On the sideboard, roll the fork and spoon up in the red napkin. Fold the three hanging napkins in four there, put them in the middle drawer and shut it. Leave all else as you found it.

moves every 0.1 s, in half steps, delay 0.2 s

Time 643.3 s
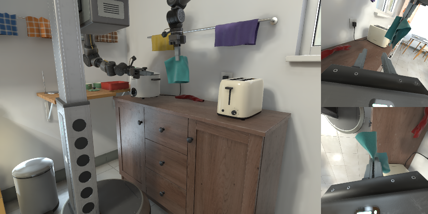C513 R524495520508599507545491589003e558399478 L487516559595514473473500404043e372490615

R497470584503482495500
R498474587503484495500
R497480584503486495500
R495488554502490497500
hold
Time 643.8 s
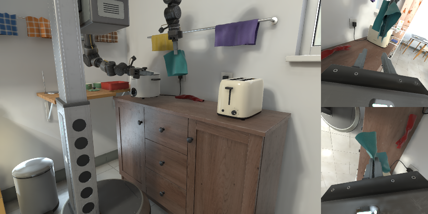C513 R523486542511599511530486594003e551392494 L487516559595514473473500404043e372490615

R500498500
hold
hold
hold
hold
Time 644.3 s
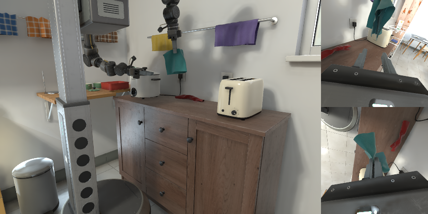C513 R523485549512599512526485595003e549391499 L487516559595514473473500404043e372490615

hold
hold
hold
hold
hold
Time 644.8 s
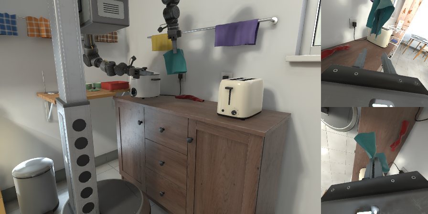C513 R523485549512599512526485595003e549391499 L487516560595514473473500404043e372490615

hold
R500500500
hold
hold
hold
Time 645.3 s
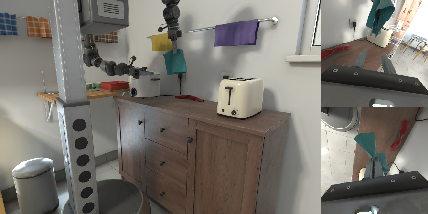C513 R523485549512599512526485595003e549391499 L487516560595514473473500404043e372490615

hold
hold
hold
hold
hold
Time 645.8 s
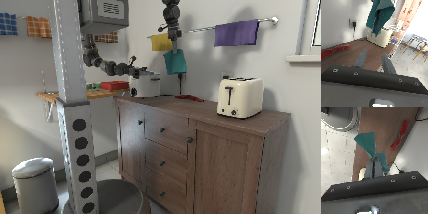C513 R523485549512599512526485595003e549391499 L487516559595514473473500404043e372490615

R500500500
hold
hold
hold
hold
L530498487500500500497
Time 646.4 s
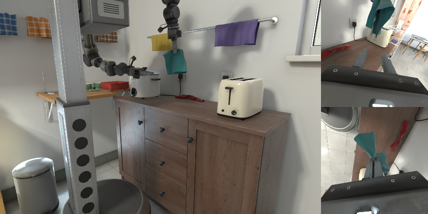C513 R523485549512599512526485595003e549391499 L487516559595514473473500404043e372490615

L558498474
L568498470
L563500474500500500490
L553498478
L543498483
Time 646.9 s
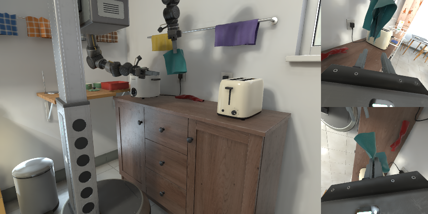C513 R523485549512599512526485595003e549391499 L498516555595514473473500404033e380494611

L535500487
L531500489
L530502491
L527502492
L524502492
